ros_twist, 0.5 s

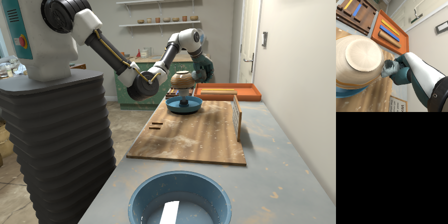R 507 -394 172, -6 -20 -98, 99 9 -8, 0, tips 15 47 121, 22 59 125, 4 55 125, -13 51 122, -28 54 109. Base. Camera -405 -890 412, 73 58 -36, 60 -80 -5

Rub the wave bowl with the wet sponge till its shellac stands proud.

twist: {linear: {x: -0.001, y: -0.001, z: 0.000}, angular: {x: 0.00, y: 0.01, z: 0.01}}
gripper: {position: 0.000}
thumb: {thumb_x: 0.000, thumb_y: 0.000, thumb_z: 0.000}
index: {index_x: 0.000, index_y: 0.000, index_z: 0.000}
middle: {middle_x: 0.000, middle_y: 0.000, middle_z: 0.000}
ring: {ring_x: 0.000, ring_y: 0.000, ring_z: 0.000}
little: {little_x: 0.000, little_y: 0.000, little_z: 0.000}
cmd_vel: {linear: {x: 0.000, y: 0.000}, angular: {z: 0.000}}
